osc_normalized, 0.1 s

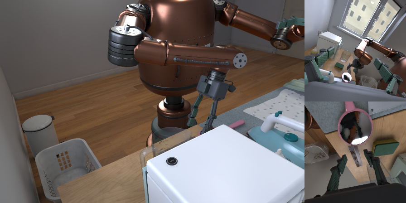R 464 -236 67, 0 -41 -91, 100 0 0, 66. L 609 29 382, -15 -99 -7, -97 13 21, 138. Camera 1002 -751 561, -76 45 -46, 54 84 -6

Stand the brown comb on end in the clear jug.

[0.002, -0.009, -0.038, 0.000, 0.000, 0.000, 0.05, 0.000, 0.000, 0.000, 0.000, 0.000, 0.000, -1.00]
